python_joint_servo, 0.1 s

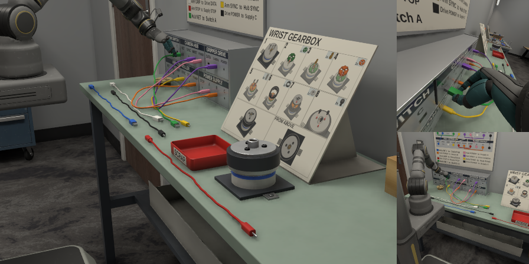R joints -32 46 -5 82 126 -59 -18, 590 124 930, 54 1 -84, 0 -100 -1, 4, tips 15 27 104, 13 49 106, 6 38 52. Torso joints 567. Base. Camera -33 -1678 1224, 35 89 -30, 93 -38 -4
arm.servo_j([-0.554, 0.799, -0.079, 1.434, 2.206, -1.032, -0.311])
arm.gripper.move(0.004)
arm.move_thumb(0.015, 0.027, 0.104)
arm.move_index(0.013, 0.049, 0.106)
arm.move_middle(0.006, 0.038, 0.052)
torso.move(0.567)
base.move(0.000, 0.000, 0.000)

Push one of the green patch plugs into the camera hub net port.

arm.servo_j([-0.550, 0.813, -0.077, 1.410, 2.208, -1.036, -0.320])
arm.gripper.move(0.000)
arm.move_thumb(0.016, 0.040, 0.100)
arm.move_index(0.015, 0.036, 0.101)
